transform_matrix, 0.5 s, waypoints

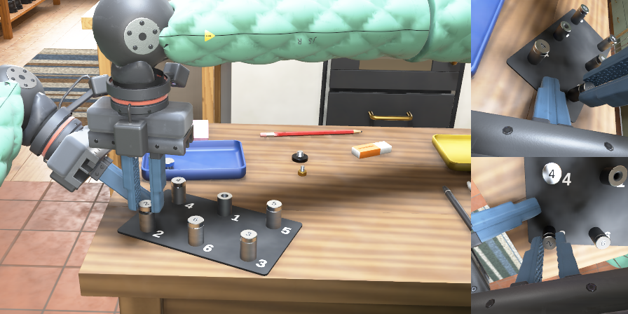R 765 -104 864, -1 0 -100, -81 -59 0, 17. L 804 -128 838, -65 -48 -59, -71 64 27, 0. Camera 234 258 1227, 65 -62 -43, -69 -73 1
right matrix: 0.587 -0.809 -0.005 0.765 -0.810 -0.587 0.000 -0.104 -0.004 0.004 -1.000 0.864; gripper: 0.017
left matrix: -0.246 -0.715 -0.655 0.804 -0.598 0.643 -0.478 -0.128 0.763 0.274 -0.586 0.838; gripper: 0.000

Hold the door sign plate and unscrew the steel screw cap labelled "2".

right matrix: 0.982 0.191 -0.004 0.765 0.191 -0.982 -0.004 -0.105 -0.005 0.003 -1.000 0.864; gripper: 0.000
left matrix: -0.247 -0.714 -0.655 0.803 -0.603 0.642 -0.473 -0.128 0.758 0.278 -0.590 0.835
